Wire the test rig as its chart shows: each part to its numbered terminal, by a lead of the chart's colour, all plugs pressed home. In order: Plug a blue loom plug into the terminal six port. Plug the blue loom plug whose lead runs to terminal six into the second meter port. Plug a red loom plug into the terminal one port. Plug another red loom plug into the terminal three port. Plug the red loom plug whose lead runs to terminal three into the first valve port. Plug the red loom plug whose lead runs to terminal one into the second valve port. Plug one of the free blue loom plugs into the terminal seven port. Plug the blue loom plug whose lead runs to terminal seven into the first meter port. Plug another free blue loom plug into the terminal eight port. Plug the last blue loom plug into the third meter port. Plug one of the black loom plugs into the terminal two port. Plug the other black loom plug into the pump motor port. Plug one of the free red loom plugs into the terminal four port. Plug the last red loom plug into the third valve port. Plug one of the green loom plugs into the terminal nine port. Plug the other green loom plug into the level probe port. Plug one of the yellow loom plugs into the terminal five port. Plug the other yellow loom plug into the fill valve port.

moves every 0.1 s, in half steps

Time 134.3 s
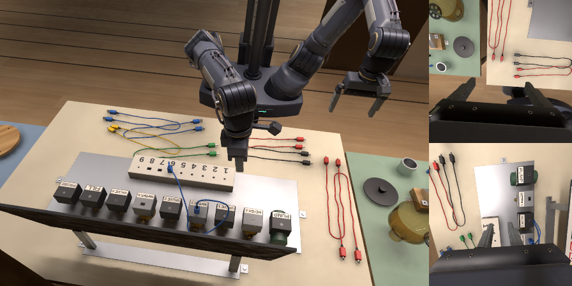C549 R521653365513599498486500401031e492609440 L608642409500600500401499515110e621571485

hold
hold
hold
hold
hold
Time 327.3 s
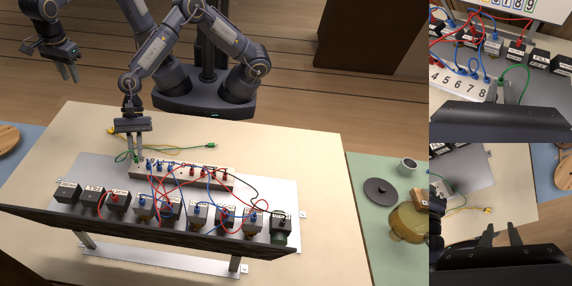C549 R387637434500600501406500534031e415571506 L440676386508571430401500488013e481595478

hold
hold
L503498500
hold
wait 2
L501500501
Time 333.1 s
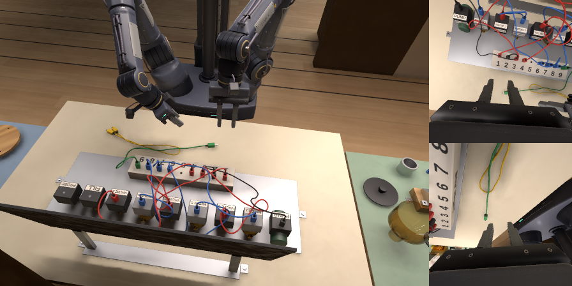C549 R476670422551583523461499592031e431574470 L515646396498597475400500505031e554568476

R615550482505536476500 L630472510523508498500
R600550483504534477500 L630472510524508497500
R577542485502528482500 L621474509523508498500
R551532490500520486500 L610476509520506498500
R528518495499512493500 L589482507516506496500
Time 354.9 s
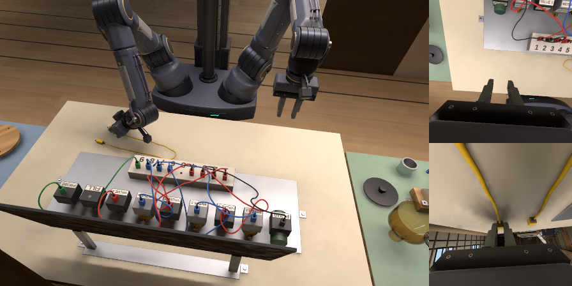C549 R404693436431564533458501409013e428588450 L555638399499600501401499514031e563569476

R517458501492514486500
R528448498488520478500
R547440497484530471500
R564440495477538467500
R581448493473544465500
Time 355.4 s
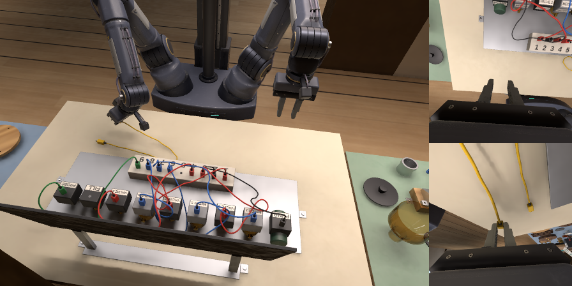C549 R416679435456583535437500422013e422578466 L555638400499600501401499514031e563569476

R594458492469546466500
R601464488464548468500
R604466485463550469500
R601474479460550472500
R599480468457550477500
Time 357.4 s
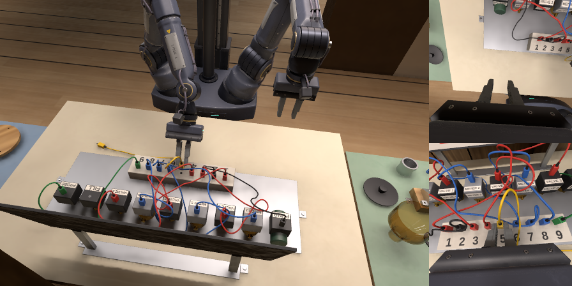C549 R477677381491578438401500514013e459576468 L555638400499600501401499514031e563569476

hold
hold
R500500503
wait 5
R497498503
hold
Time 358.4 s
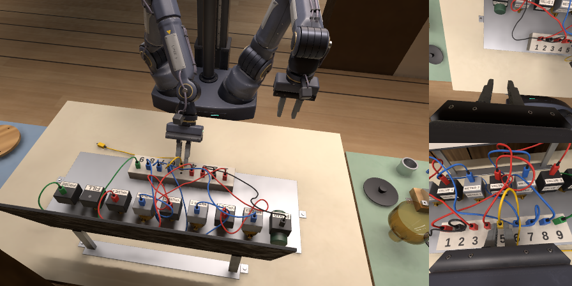C549 R477677381491578438401500514013e459576468 L555638400499600501401499514031e563569476

hold
hold
R497500500
R494502497
R493506493
R496508496
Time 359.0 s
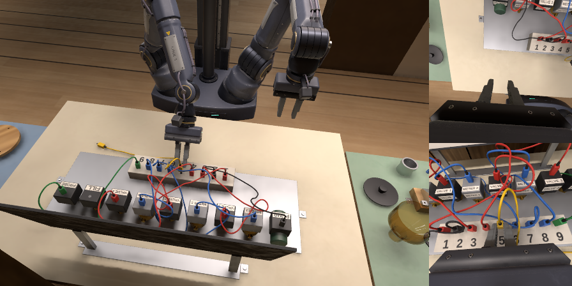C549 R476678380491578438401500514013e459576467 L555638400499600501401499514031e563569476

R497510500
R497510503
R498510504
R500512503
R496514501
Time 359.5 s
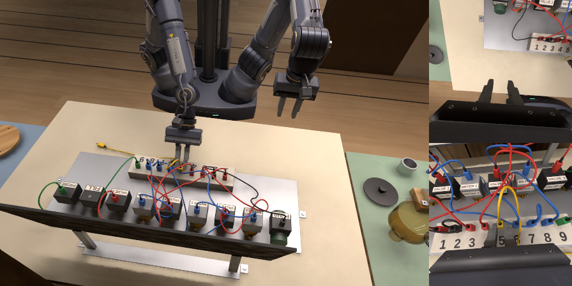C549 R476681380491578438401500513013e462577466 L555638400499600501401499514031e563569476

R496516501
R496518501
R497522500
R497524500
R497522500
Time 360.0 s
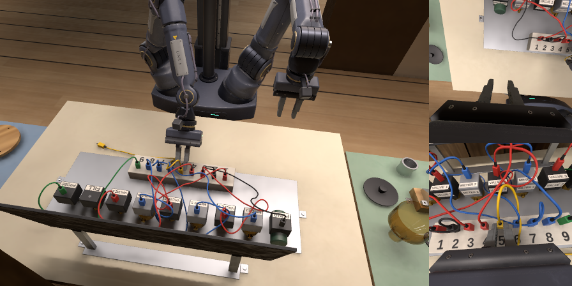C549 R476682380491577437401500514013e466578466 L555638400499600501401499514031e563569476

R497526500
R499500499500500500500
R497500500503500500500
hold
hold
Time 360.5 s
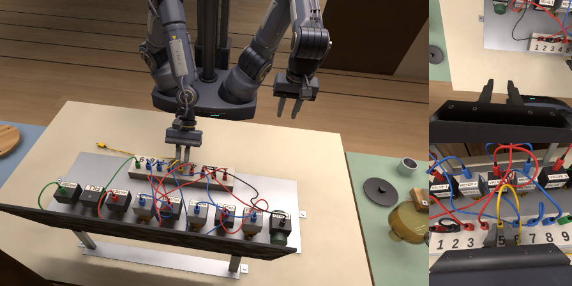C549 R476682380491578437401500513013e465578467 L555638399499600501401499514031e563569476

hold
hold
R499498501
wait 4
R499498501500500500518
hold
hold
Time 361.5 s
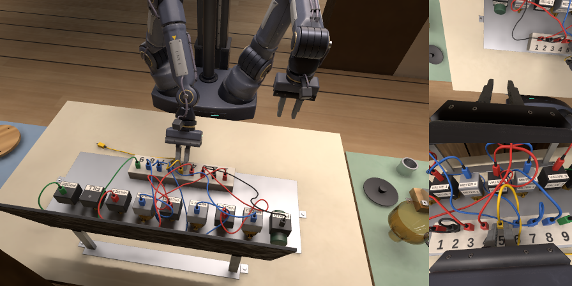C549 R476682380491578438401500513017e465578466 L555638400499600501401499514031e563569476

hold
hold
hold
R497494506501500499500
R497482511507500499500
R490466518514496498500
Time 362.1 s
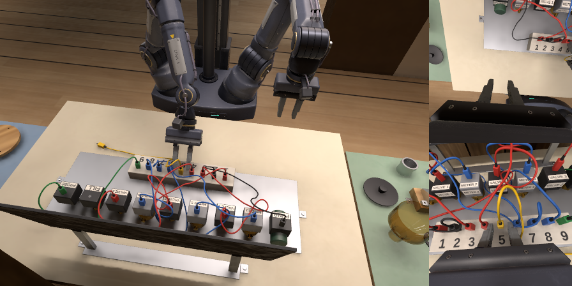C549 R477681381492579439401500513031e461577466 L556638400499600501401499514031e563569476

R481452526524490497500
R465446533533480497500
R449450537542470499500
R429460539547462500500
R415476541549456503500
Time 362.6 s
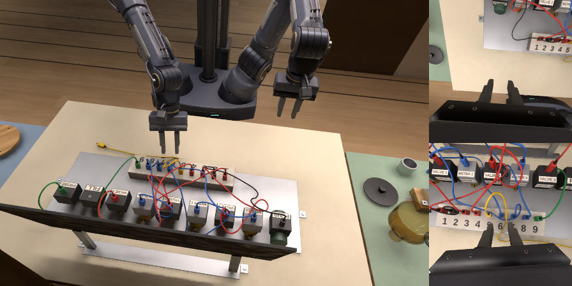C549 R466669389502594465400499494031e430575468 L555638400499600501401499514031e563569476

R404488544549452506500
R400494545549452511500
R395494543548452516500
R397496542546452520500
R395496543545452524500
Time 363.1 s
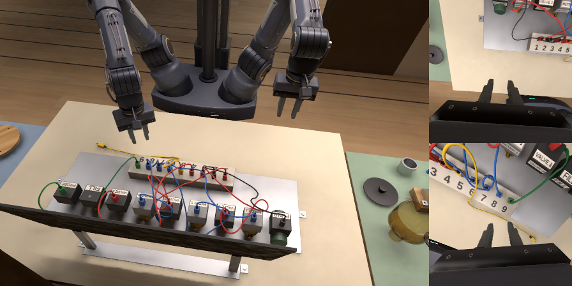C549 R440667399497600506412500453031e419580465 L555638400499600501401499514031e563569476

R397496542543452528500
R394498542540452531500
R395500541536452535500
R403514539533454538500
R410532535528458539500
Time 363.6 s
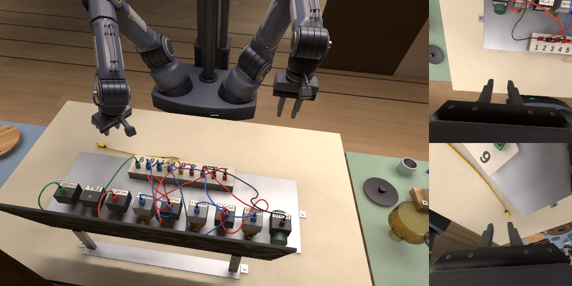C549 R415668409463588530438501422031e418583461 L555638400499600501401499514031e563569476

R420550531522462535500
R434564526516468529500
R453560520511476523500
R473542512505486514500
R487524507504492507500
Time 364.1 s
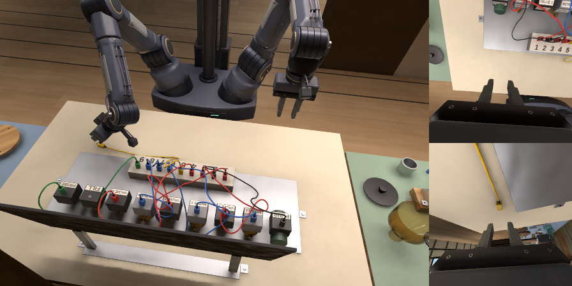C549 R400680415438573529458501409031e419587455 L555638400499600501401499514031e563569476

R494514505501496504500
R497506503
R499502501
R499500501500500500500
hold
hold
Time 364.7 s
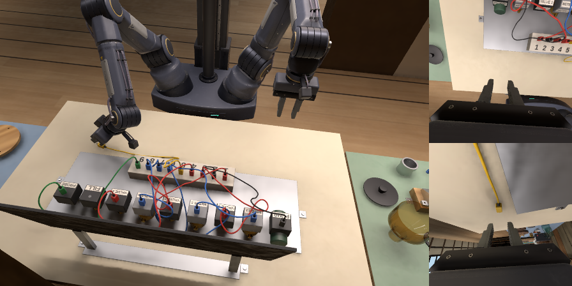C549 R399683415436571529460501408031e419588453 L555638400499600501401499514031e563569476

hold
hold
R501500501
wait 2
R501498501
hold
R500500503
R500510503
R501524501
R501540501
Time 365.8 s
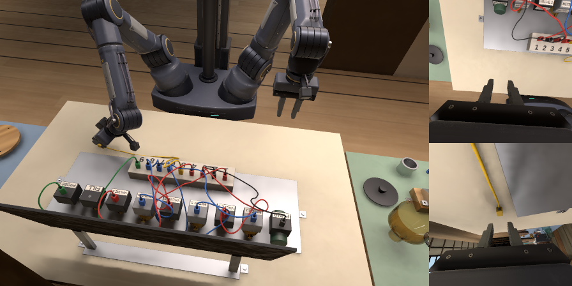C549 R399686415436571529460501408031e420589452 L555638400499600501401499514031e563569476

R501548501499498501500
R501540501
R501524501
R501510501
hold
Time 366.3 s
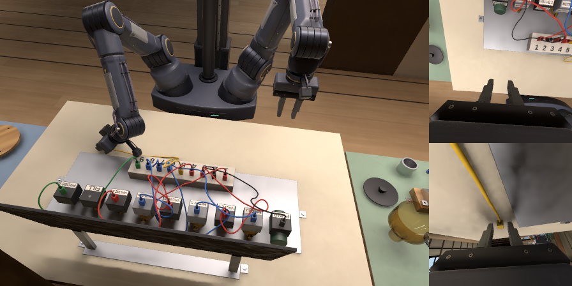C549 R399694415435571528461500408031e420593447 L555638400499600501401499514031e563569476

hold
R500498503500500500469
hold
hold
hold
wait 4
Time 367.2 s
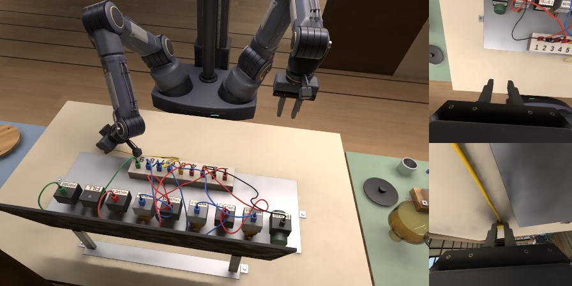C549 R399694415435571528461500408014e420593447 L555638400499600501401499514031e563569476

R501488499497502497500
R502474496495506491500
R505450490492512483500
R509432483489518477500
R514410474483528470500
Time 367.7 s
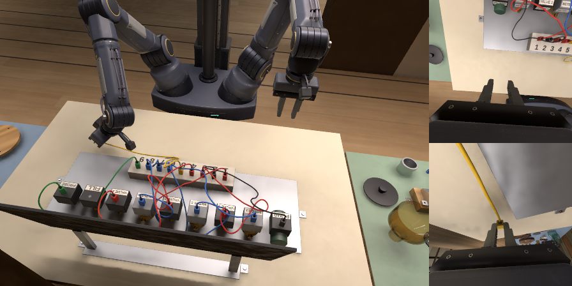C549 R401685413445579528454500411014e417588454 L555638400499600501401499514031e563569476

R515396467478536465500
R518384458473544462500
R523380454469548464500
R526380451466548466500
R528380451463550469500
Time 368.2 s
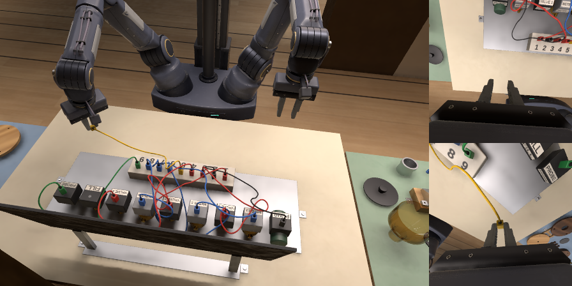C549 R407653401486597517422500438014e413581467 L555638400499600501401499514031e563569476

R527380450461550473500
R529380449458550476500
R530388444455546479500
R533396436454544483500
R538418423452534487500
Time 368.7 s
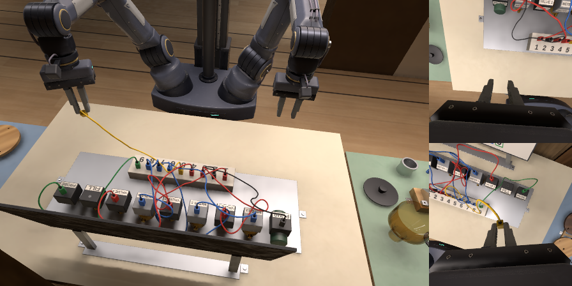C549 R414625385505598481403500475014e414577474 L555638400499600501401499514031e563569476

R545440408451526489500
R550464393451516491500
R552480380449510493500
R553494376449506493500e505516465
R546506385453504494500e503518465
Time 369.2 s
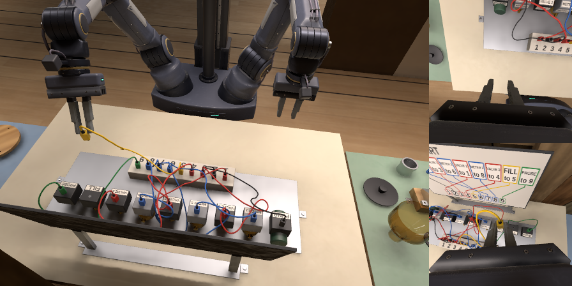C549 R426618359508583444401500487014e417578470 L555638400499600501401499514031e563569476

R530528412462502497500
R510552441470502498500
R484586477483500499500
R462610503
R450624522
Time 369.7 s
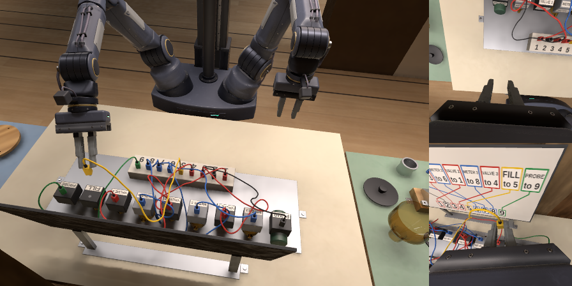C549 R427634346508569428401500488014e414582466 L555638400499600501401499514031e563569476

R448622529503500500500
R450622531
R452616528504500502500
R462594524
R468574522
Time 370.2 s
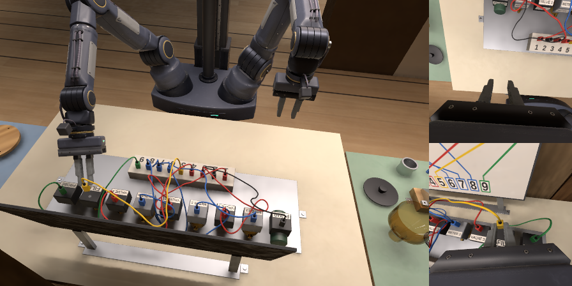C549 R414665353508570429401500488014e406587464 L555638400499600501401499514031e563569476

R481548515
R490526510
R496510504
R497506503
hold
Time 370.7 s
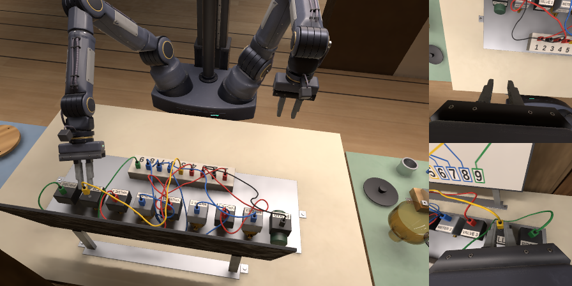C549 R412671354508570429401500488014e403589463 L555638400499600501401499514031e563569476

R500502503
R500500503
hold
hold
R500500503
R501504501
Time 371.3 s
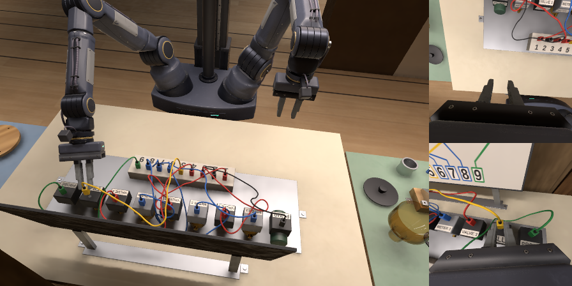C549 R411671354508570429401500488014e403589463 L555638400499600501401499514031e563569476

R503510503
R503510503
R500510503
R500510503
R500512503
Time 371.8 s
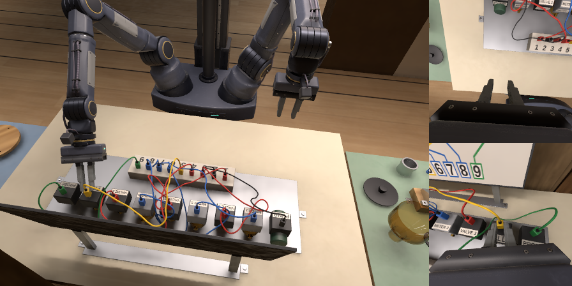C549 R412674354508570429401500488014e403590462 L555638400499600501401499514031e563569476

R500514503
R500516503
R500518503
R500522503504500499500
R500526503
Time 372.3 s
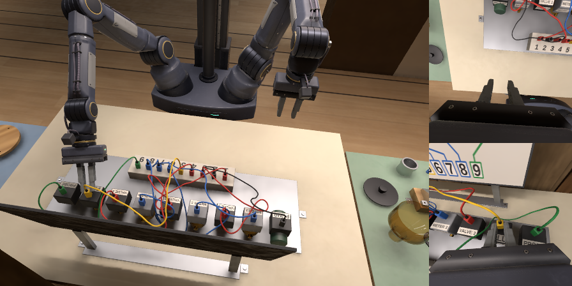C549 R412675354508569428401500488014e402591461 L555638400499600501401499514031e563569476

R500528503
R500526503
R500530503
R500536503
R500538503
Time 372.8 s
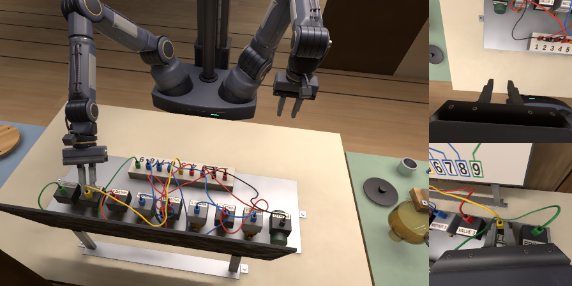C549 R412676354508568427401500488014e401592461 L555638400499600501401499514031e563569476

R499500499500500500500 L499500499
R499500499503500500500
hold
hold
hold
hold
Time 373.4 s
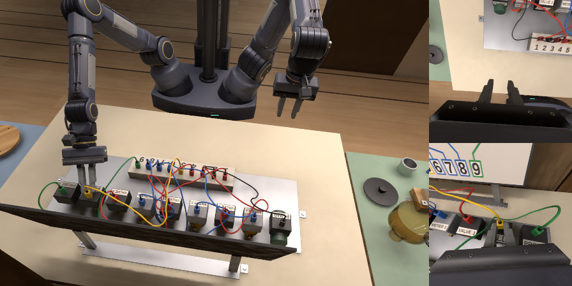C549 R412676354509569428401500488014e402592461 L555638400499600501401499514031e563569476

R500498503
hold
hold
hold
R501498501500500500517
hold
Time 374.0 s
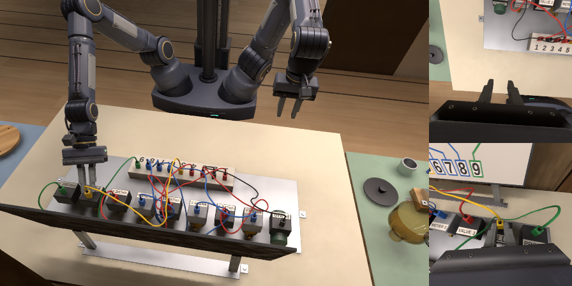C549 R412676354508569428401500488016e402591461 L555638400499600501401499514031e563569476

hold
hold
R500496503
R498486510504500502500
R498472518511500500500
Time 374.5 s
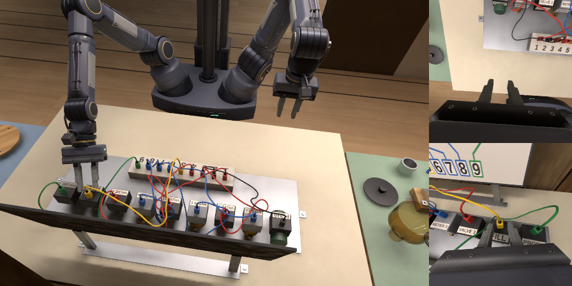C549 R411674355508570429401500488031e402591462 L555638400499600501401499514031e563569476

R502454528523500504500
R506442538535500505500
R513434546549500506500
R517434550558500506535
R521436557561502506500
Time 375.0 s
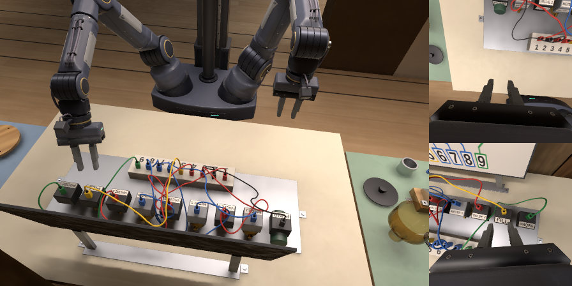C549 R414659365505591460401500488031e409584465 L555638400499600501401499514031e563569476

R522444570555504506500
R523448588545506504500
R522454605534508504500
R520460624523508504500
R520464632516510502500
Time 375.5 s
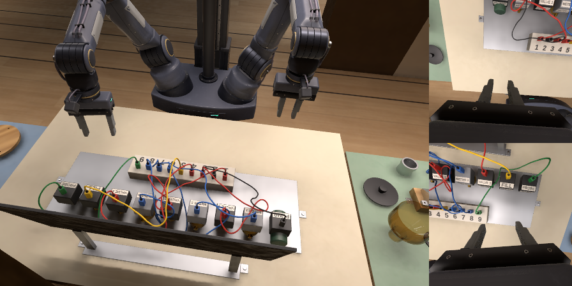C549 R419648391500599490400499494066e415578471 L555638400499600501401499514031e563569476

R520464638513510499500
R521466634513510499500
R520470621510510499500
R518474604508508500500
R512482577507506499500
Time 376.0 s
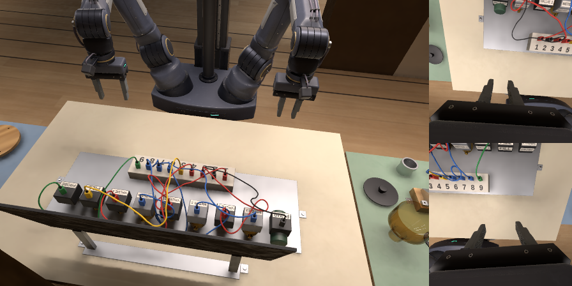C549 R424640421500600498400500502066e415571497 L555638400499600501401499514031e563569476

R508488550506504500500
R503494524
hold
hold
hold
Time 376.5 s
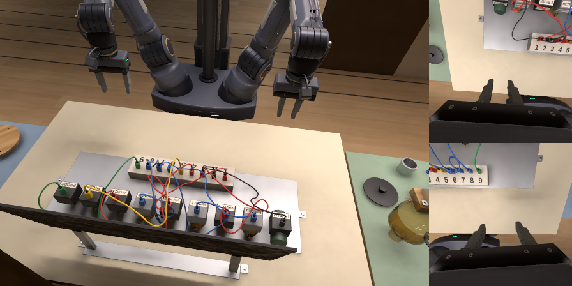C549 R425639425500600500400500504066e415571502 L555638400499600501401499514031e563569476

hold
hold
hold
hold
hold
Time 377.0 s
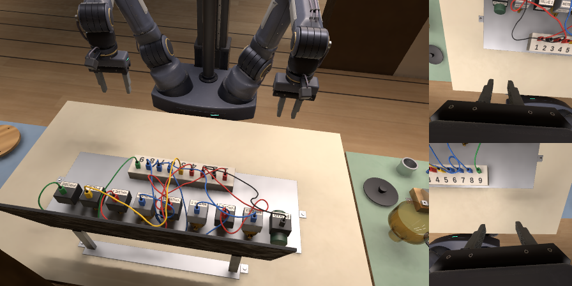C549 R425639425500600500400500504066e415571502 L555638400499600501401499514031e563569476

done
